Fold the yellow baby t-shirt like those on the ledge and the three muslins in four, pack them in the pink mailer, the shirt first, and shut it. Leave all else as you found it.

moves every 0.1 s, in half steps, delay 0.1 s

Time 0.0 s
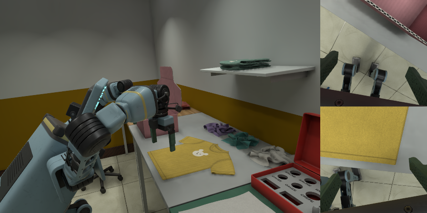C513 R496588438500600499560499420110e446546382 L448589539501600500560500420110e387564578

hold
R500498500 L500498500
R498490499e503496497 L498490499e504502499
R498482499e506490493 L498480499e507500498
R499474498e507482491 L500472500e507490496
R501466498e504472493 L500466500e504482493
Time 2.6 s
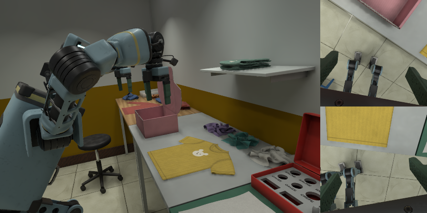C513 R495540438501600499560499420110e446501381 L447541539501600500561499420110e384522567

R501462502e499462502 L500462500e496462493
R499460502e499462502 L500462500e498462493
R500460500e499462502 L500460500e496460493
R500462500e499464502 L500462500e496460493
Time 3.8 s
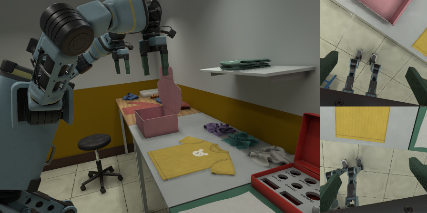C513 R496515438501600499560499420110e446476382 L447516539501600500560500420110e382496562

R501494502
hold
hold
hold
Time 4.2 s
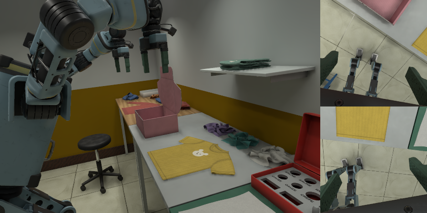C513 R496513438500600499560499420110e446473382 L448515540500600500561500420110e382494562

hold
hold
B501499499
B502496497
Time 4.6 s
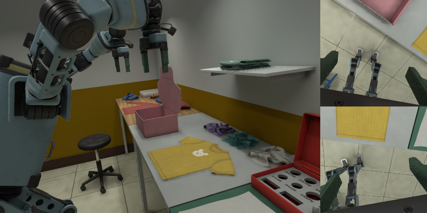C513 R496513438500600499560499420110e446473382 L447514539500600500560500420110e382494562

B505491494
B508487490
L505500497 B510482487
B512478484
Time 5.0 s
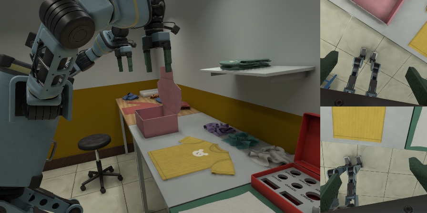C513 R500513433500600499558499419110e448473379 L454514535500600500559500419110e387494560

B514474482
B516471479
B518468477
B519466475
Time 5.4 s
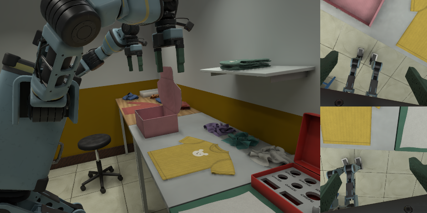C513 R510513418500600499553499415110e455473368 L470514523500600500554500416110e403494552

B520464474
R501500498 B520463473
B520462472
B521461471
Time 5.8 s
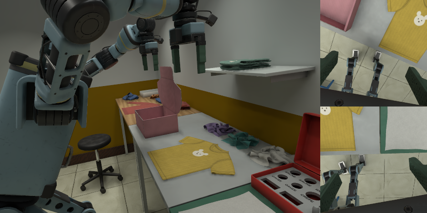C513 R523513398500600499546499411110e464473352 L491514505500600500547500412110e427494539

B521461472
B521463473
B520465474
B518466475
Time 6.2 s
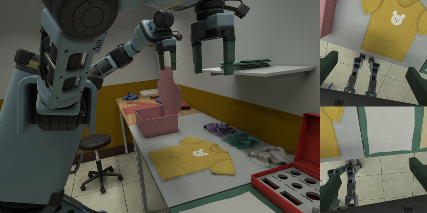C513 R534513374500600499539499408110e471473334 L512514484500600500539500408110e450494524

B517468477
B515472480
B514476482
B512479485
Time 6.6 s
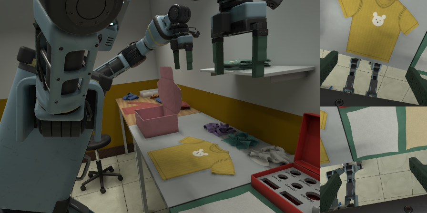C513 R542513355500600499533499405110e476473319 L527514467500600500533500406110e469494510

B509483488
B507488491
B505492494
hold
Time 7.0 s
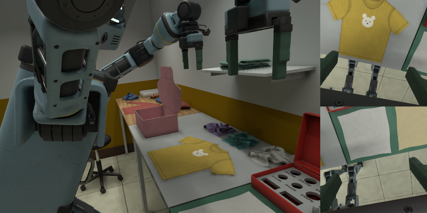C513 R545513346500600499529499404110e479473310 L534514457500600500530500405110e478494501

hold
hold
hold
hold
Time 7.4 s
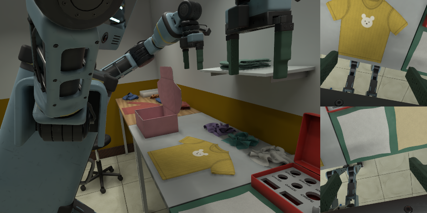C513 R545512346500600499529499404110e479473309 L534514457500600500530500405110e480494500

hold
hold
hold
L493510504500506500497e496500515
L486524506500512500494e489498532
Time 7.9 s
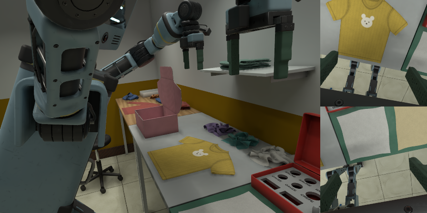C513 R545513346500600499529499404110e479473309 L534514457500600500530500405110e480494500

L478532511500516500500e486498542
L476536512500520500495e484498543
L472540513500522500500e483502545
L469544514500524500495e481502547
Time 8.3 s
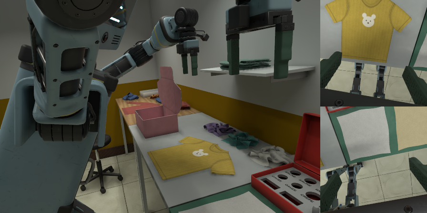C513 R545513346500600499529499404110e479473309 L530521459501600500519500402099e477493508

L469548516500528500500e477496545
L466552518499528502494e479506546
L462556518499530502500e483518547
L462560518500532500494
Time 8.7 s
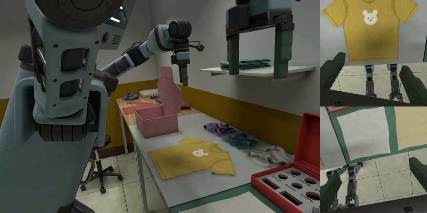C513 R545512345500600499529499404110e479473309 L523531462501600500499500400088e472494518

L462560518500534500500
L459564520499534502493
L459564522500534500500
L457566521500536500494
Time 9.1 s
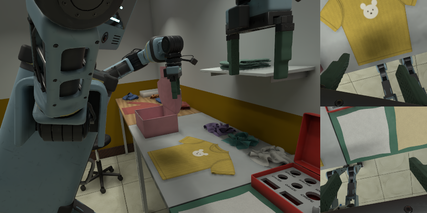C513 R545513345500600499529499404110e479473309 L514544466500600500474500403075e469501528

L457566521499536502500e479532540
L457566521499536502493
L457566521500536500500
L457566521500534500494
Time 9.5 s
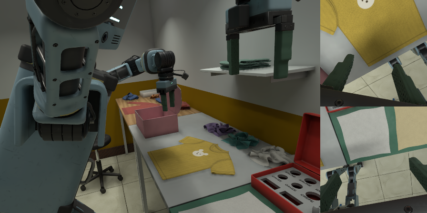C513 R545512345500600499529499404110e479473309 L505559471500600500449500414062e465509537

L459564522500534500500
L459564520500534500494
L462562518500534500500
L462560518500532500495e474530526
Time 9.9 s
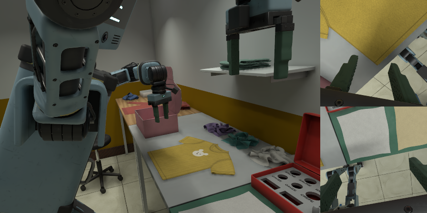C513 R545513346500600499529499404110e479473309 L496573475500600500429500430050e460518544

L462558518499530502500e475524522
L464554517499530502495
L469548516500528500500
L469546516500526500497
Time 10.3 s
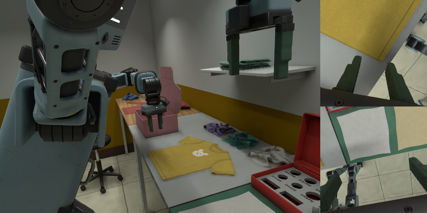C513 R545513345500600499529499404110e479473309 L488586479500600499414499449040e454524549

L472542513500522500500
L476538512500520500497
L480534511500518500500
L483528508500514500500
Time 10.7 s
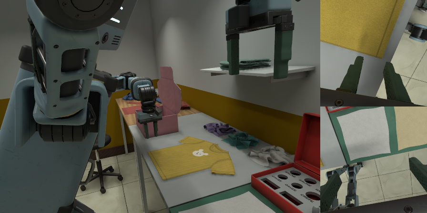C513 R545513345500600499529499404110e479473309 L481595482500600500406500465034e450529552

L488516505500508500500
hold
hold
hold
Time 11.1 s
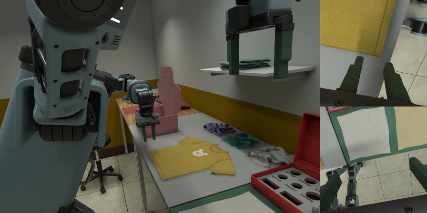C513 R545513345500600499529499404110e479473309 L479599483500600499404500471034e447531554

hold
R501502496
R501506490502500499500
R499512481
R499518473505500497500e487512478
R500522469505500495500e485516473
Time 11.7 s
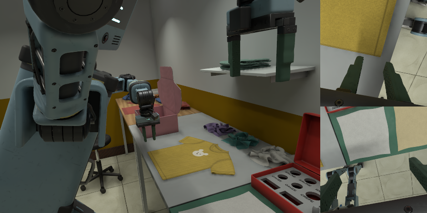C513 R545514343500600500529500404110e479475307 L479599484500600499404500471034e447531553

R499528465507500496500e484524469
R500536463509498496500e483532464
R501544461509496496500e482538460
R498552462510496494500e481544457
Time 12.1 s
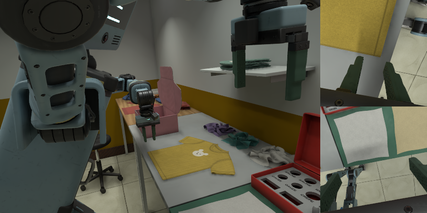C513 R545520336503600506530505405110e475480300 L479599484500600499404500471034e447531553

R498560468512494495500e481552457
R498568477514490494500e483560458 L500500500
R498576485516488494500e485570458
R497582497518486495500e492576462
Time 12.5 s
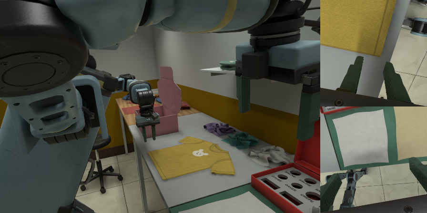C513 R545533329507599515535512407110e471491291 L479599483500600499404500471034e447531553

R495588509518486497500e495584465
R494592523518486497500e501586473
R490596535518488501500e509590482
R487596546517488507500e519592491
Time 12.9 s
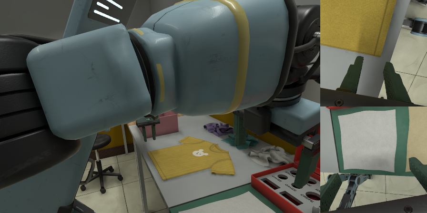C513 R544552331507595529545523414110e470509284 L479599483500600499404500471034e447531553

R483592560514486508500e528592497
R482588574512484510500e533592507
R481580590512480510500e541590518
R477572604510476509500e550580528
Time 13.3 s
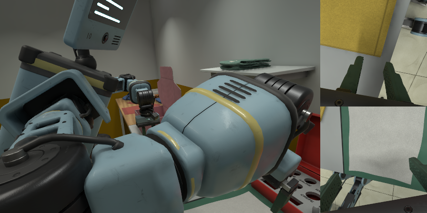C513 R540572344498592540553535422110e475529283 L479599483500600500404500471034e447531553

R474562615509472507500e558572539
R470550622508468502500e560562546
R463542625506466500500e564554555
R458532627502464499500e568542561
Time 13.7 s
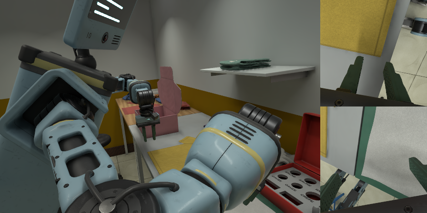C513 R535586369485588544565542437110e487545291 L479599483500600500404500471034e448531553

R454524622501462496500e569530567
R449518617498462493500e568518571
R445514607496460491500e565510574
R444510597495460488500e562500577
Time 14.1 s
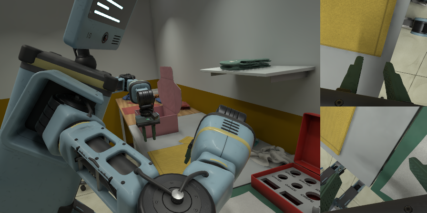C513 R524592395476589539581541459110e502552306 L479598483500600500404500471034e448531553

R445508584494460486500e558490576
R447508572492462483500e553480577
R448508560490464483500e546478573
R453508549490466483500e540470571
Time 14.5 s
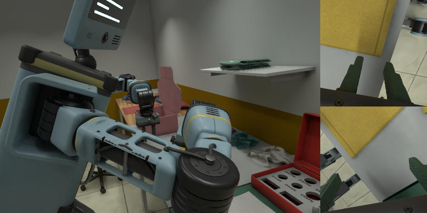C513 R512594414475593527594530483110e514550323 L479599483500600500404500471034e448531553

R456510538490468483500e535464570
R463510529490470483500e528464564
R469508522488474482500e524466563
R473508515490476483500e518466555
